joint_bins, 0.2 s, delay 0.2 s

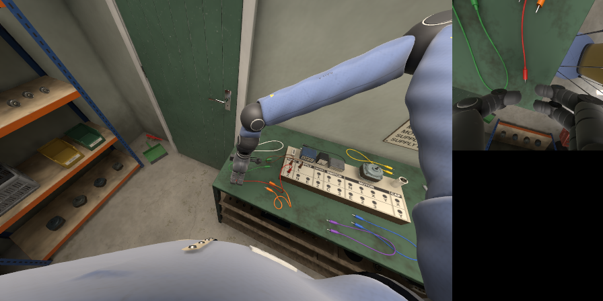R joints 101 17 -118 128 -57 -8 13, 503 36 84, -1 12 -99, -100 -5 1, 20, tips 0 -22 159, 15 21 160, -15 21 160. Torso joints 784. Base. Camera 131 11 753, 60 12 -79, 19 -98 0

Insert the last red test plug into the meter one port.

119 132 121 122 133 121 111 34 128 128 128 128 128 128 128 128 128 129 128 128 128
